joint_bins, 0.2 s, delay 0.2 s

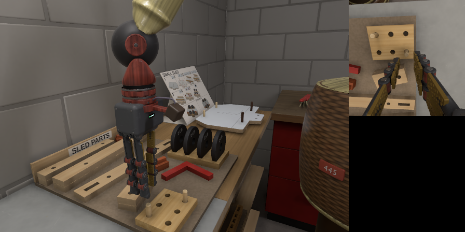R joints 9 31 35 80 0 33 40, 630 -95 118, 0 0 -100, 76 65 0, 29. Torso joints 424. Base. Camera 707 321 390, -32 -90 -29, -94 34 -3

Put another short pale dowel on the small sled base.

128 131 129 127 128 125 128 56 128 128 128 128
